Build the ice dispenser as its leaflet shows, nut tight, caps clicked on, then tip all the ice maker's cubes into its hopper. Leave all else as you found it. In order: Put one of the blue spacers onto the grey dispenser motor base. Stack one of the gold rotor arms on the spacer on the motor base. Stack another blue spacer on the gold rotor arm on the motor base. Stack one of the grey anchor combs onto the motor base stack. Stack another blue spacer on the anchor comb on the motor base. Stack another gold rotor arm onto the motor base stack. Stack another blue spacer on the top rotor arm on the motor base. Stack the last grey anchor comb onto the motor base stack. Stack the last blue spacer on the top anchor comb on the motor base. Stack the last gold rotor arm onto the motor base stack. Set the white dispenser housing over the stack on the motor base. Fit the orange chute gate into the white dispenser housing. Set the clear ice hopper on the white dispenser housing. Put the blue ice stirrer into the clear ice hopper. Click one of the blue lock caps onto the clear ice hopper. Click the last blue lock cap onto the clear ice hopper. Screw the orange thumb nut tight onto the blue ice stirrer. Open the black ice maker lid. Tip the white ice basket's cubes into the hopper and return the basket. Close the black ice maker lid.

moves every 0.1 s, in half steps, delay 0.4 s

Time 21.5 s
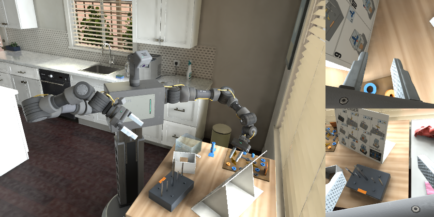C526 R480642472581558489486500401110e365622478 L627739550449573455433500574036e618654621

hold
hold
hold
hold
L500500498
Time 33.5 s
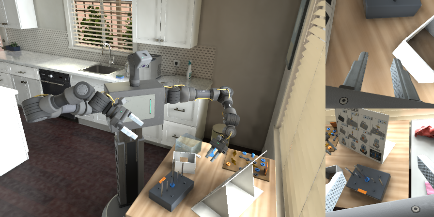C526 R480642472581557489486500401110e365622478 L587733545444573460442500581036e617653630

L585520573500468500500e473502562
L585518575500470500500
L585518573500470500500
L586520578500468500500
L585520575500468498500e479506537
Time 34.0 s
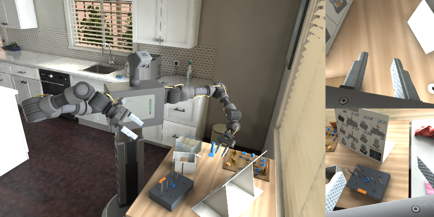C526 R480642472581557489486500401110e365622478 L607737562456573448424500565036e612653646

L585518575500470498500
L587518574500470500500
L586520578500470500500
L579518570500470500500
L551510545500480498500
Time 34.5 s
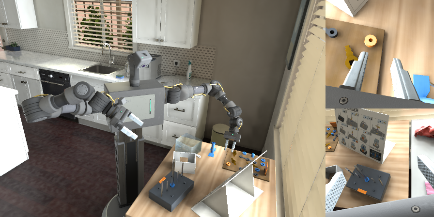C526 R480642472581557489486500401110e365622478 L631742583473573437408500539036e605654659

L521504518
hold
hold
L498498498
hold
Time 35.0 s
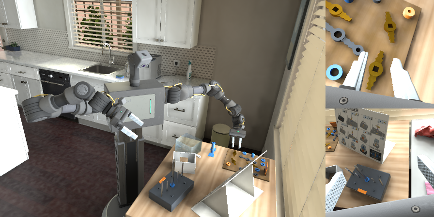C526 R480642472581558489486500401110e365622478 L647746597486573433402500521036e604655661

hold
L497526495
L495548491502500502500
L495552491e512526476
L504540499502498498500e514508476
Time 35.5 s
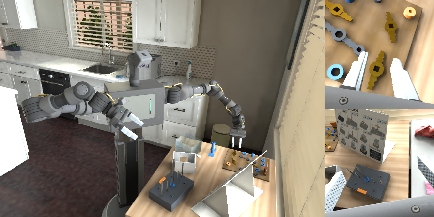C526 R480642472581558489486500401110e365622478 L647746597486573433402501521036e603655661

L504532501500498498500e523490461
L495524503e528482452
L494514499e521492459
L496508497
hold
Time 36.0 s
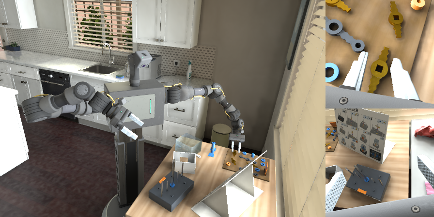C526 R480642472581558489486500401110e365622478 L647755596486574434402500520036e606658656

hold
hold
L500500500500500500486
hold
hold
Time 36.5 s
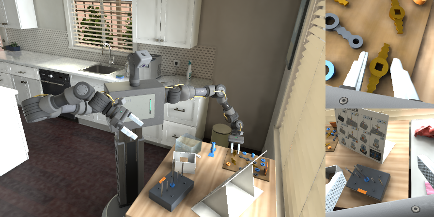C526 R480642472581558489486500401110e365622478 L646758596486573434402500520036e610656648

hold
L498498500
L487482492500504500494
L473460481500510500500
L459442469500516500500
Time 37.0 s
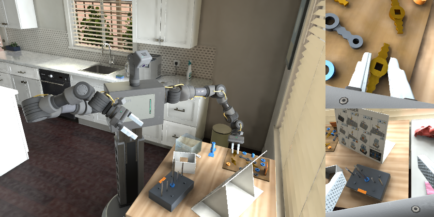C526 R480642472581558489486500401110e365622478 L646758596486573434402500520027e610656648

L440440457500526500500
L428444447500534502500
L421448440500536502500
L419450438500536502500e502494498
L417450437500534500500
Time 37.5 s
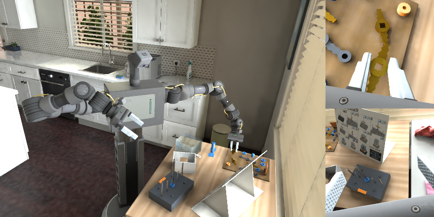C526 R480642472581557489486500401110e365622478 L638749590479574435405500531026e607650655

L415448437498534500500
L417448441500534502500
L417448439500534502500
L419450440500534502500
L419450440500534502500
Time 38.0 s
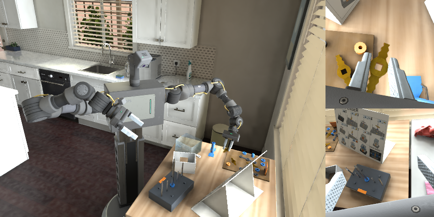C526 R480642472581558489486500401110e365622478 L620737577463574444417500555026e607648655

L419448440500534502500
L419448440500534500500
L417448441500534500500
L419450442500534500500
L421450442500532502500
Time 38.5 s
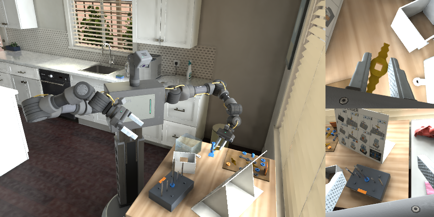C526 R480642472581558489486500401110e365622478 L597723560446573459439500579026e612649645

L421448440500532502500e522504404
L421448442500534500500e514496395
L421448442500534500500e509488388
L421452442500534500500
L419456440500534502500
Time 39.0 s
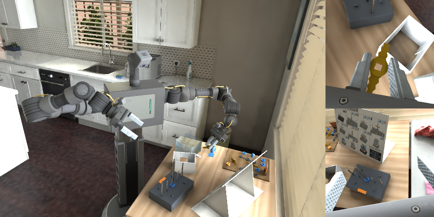C526 R480642472581558489486500401110e365622478 L578711547437573474462500592026e617652630

L417462439500534502500
L415470439500534500500
L413478437500534500500e466474366
L414486435500532500500e457466371
L414492435500532502500e444464375
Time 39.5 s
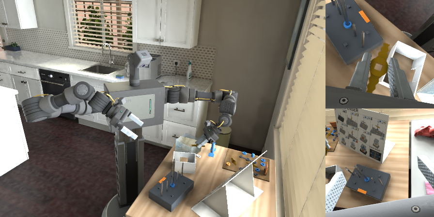C526 R480642472581558489486500401110e365622478 L556699530432573496494500600026e618650594

L414496435498534502500e432464375
L414500435498532500500e421462379
L415500437498532500500e408466383
L415500437500532500500e395456389
L426498445500528500500e402454410
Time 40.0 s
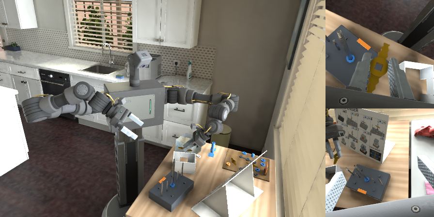C526 R480642472581558489486500401110e365622478 L534695514433573517524500597026e606642561

L459498469
L487500492498504500500
hold
hold
hold
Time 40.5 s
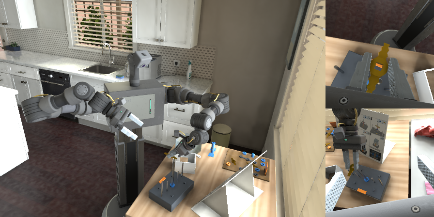C526 R479642471581558489486500401110e365622478 L516695500440573532546499589026e586633539

hold
L496498497
L496498497
hold
hold
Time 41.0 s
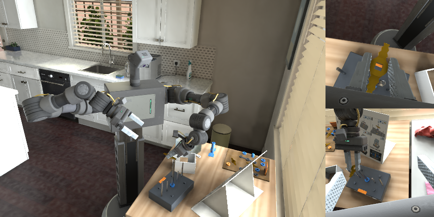C526 R480642472581558489486500401110e365622478 L516695500439573532547500589026e584632537

hold
hold
L513506504
L529510507
L535514510500498500500
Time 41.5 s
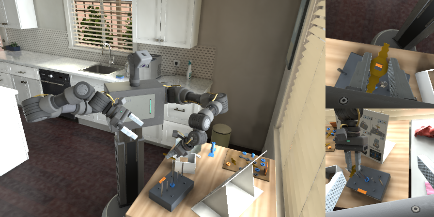C526 R480642472581558489486500401110e365622478 L515695499440573532547500588026e583632537

L531514507
L519518505
L508518501
L500522500
L498526500
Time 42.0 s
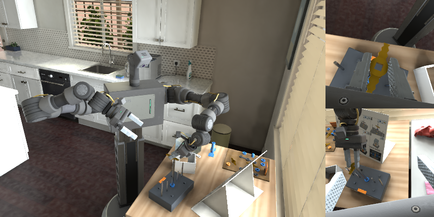C526 R480642472581558489486500401110e365622478 L521698501439573531546500589026e587633539

L500528502
L502530500
L502544500
L500564500
L498574502
